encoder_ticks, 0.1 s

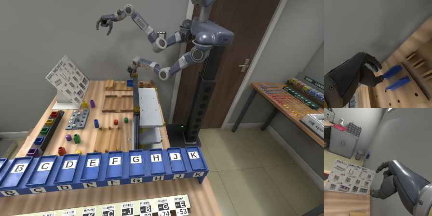R joints -35 85 38 61 -48 -70 6, 725 -81 1319, 40 8 -91, 90 -22 38, 36, tips 15 11 124, 23 82 126, 6 40 64, -10 40 66, -22 40 59. L joints -34 49 -11 40 27 -51 -59, 540 -220 897, 31 2 -95, -6 100 0, 18, tips 15 -30 125, 23 -63 125, 6 -63 125, -10 -40 66, -21 -39 60. Torso joints 683. Base. Camera 465 1178 1610, -15 -78 -61, -99 11 10
1653,3014,2480,2746,1500,1248,2120,36,15,11,124,23,82,126,6,40,64,-10,40,66,-22,40,59,1657,2603,1920,2499,2360,1468,1382,18,15,-30,125,23,-63,125,6,-63,125,-10,-40,66,-21,-39,60,683,0,0,2048

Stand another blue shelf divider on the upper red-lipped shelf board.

1653,3014,2480,2746,1500,1248,2120,35,15,11,124,23,82,126,6,40,64,-10,40,65,-21,39,59,1651,2608,1920,2479,2365,1480,1376,18,15,-30,125,23,-63,125,6,-63,125,-10,-40,66,-21,-40,60,683,0,0,2048
